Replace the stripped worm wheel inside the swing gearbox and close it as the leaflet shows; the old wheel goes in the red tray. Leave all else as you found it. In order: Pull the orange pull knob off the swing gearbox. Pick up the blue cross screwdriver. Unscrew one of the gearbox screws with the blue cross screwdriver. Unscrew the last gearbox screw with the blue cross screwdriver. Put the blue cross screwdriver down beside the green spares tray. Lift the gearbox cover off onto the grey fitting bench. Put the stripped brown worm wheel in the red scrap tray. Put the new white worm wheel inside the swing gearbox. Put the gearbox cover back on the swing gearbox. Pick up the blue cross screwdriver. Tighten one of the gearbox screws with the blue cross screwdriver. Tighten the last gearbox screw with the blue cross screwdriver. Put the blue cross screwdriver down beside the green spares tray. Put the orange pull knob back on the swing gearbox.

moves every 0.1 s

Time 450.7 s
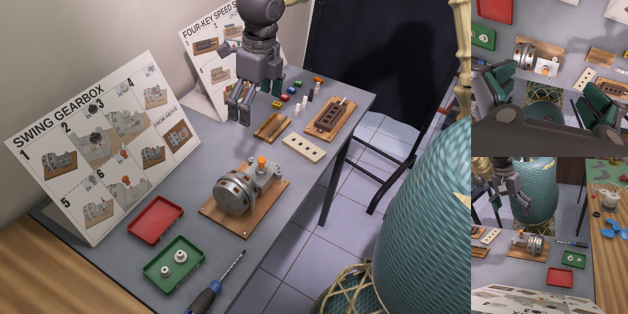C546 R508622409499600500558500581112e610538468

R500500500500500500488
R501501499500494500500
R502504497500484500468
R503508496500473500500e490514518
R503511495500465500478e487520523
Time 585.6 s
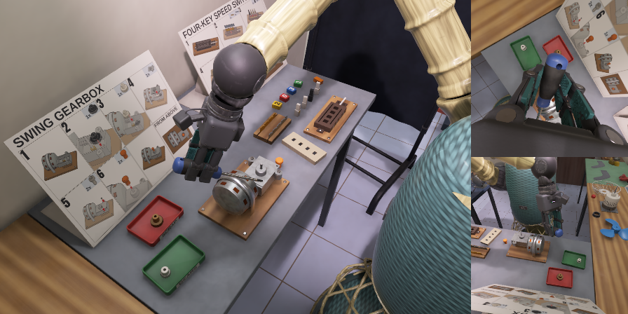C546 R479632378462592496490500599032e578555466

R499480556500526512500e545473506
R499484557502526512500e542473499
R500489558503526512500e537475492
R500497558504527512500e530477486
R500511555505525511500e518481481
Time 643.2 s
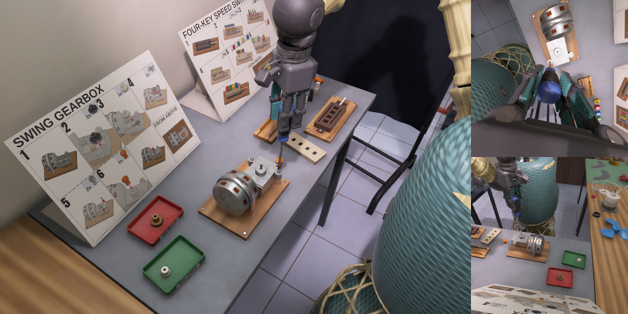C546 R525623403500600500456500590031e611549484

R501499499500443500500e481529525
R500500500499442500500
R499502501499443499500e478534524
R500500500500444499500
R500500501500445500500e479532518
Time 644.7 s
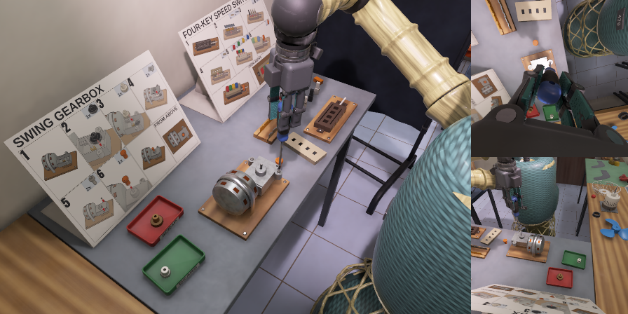C546 R524623404500600500550500413031e578600506

R499501498500469500500e487518499
R500500499500490500500
hold
hold
R500504499e503496500
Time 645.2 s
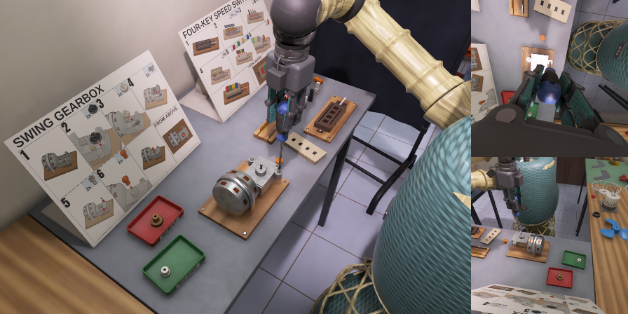C546 R524623404500600500572500430031e574605506

R500507499500502500500e508489501
R500505500500514500500e515478500
R501502501500527500500e517476500
R501502500501532500500
R500502500501538500500e513480498
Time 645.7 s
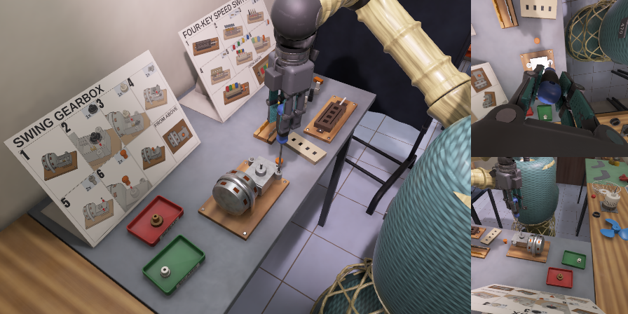C546 R524624404500600500545500411031e582594506

R501502500501547500500
R501502501501553500500e519472495
R502502500501555500500
R502502500501556500500e521469492
R502502499501556500500
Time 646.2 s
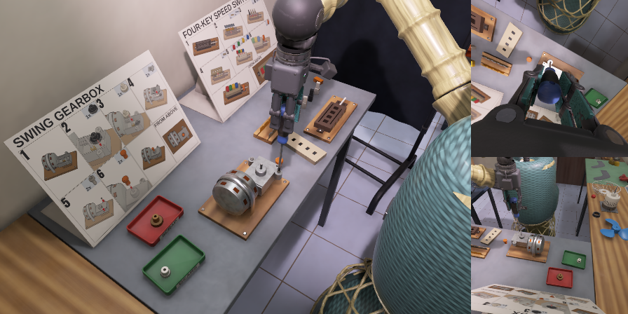C546 R525625404499600500450499414031e592579503

R501502499501555499500e519469487
R501502499501555499500e518471486
R501502499501555499500
R501502499501557499500e519467480
R501502498501558499500
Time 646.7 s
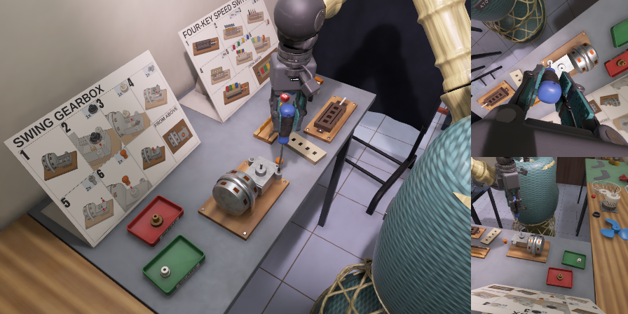C546 R525625404499600499400499503031e604562495

R500502498501558499500e518467474
R500502498501556499500
R500502498501551499500e514474475
R500502498501545499500e509482481
R500502499501546499500e510480478
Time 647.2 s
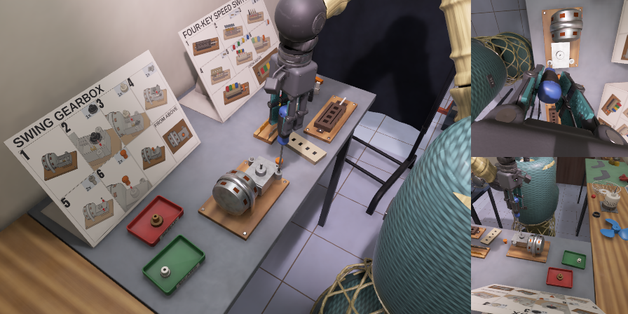C546 R525625403499600500449500586031e613547482

R500502499500552499500
R500502499501556499500e517469460
R500502498501557499500
R499502499501558499500e516471452
R499502499501558499500
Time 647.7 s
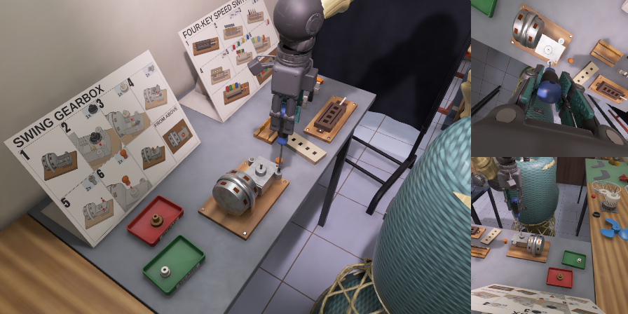C546 R524625403499600500550501587031e623531461

R499502500501558499500e515475445
R500502500501558500500
R500500500501547500500
R500496500501523500500
R500494500501495499500
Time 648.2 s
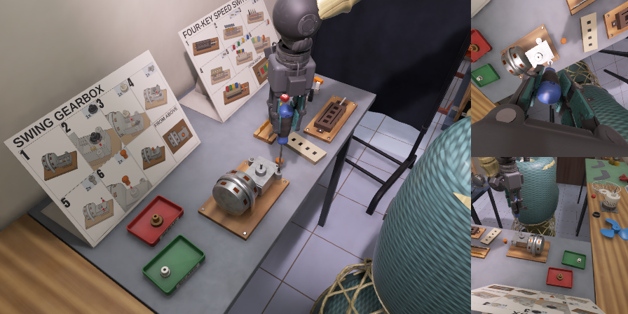C546 R524625403500600500598500518031e630522437

R500496500500466499500
R500499499500448500500
R500500499500443500500e485522554
R501500499499442500500
R501500500499442499500e481528551
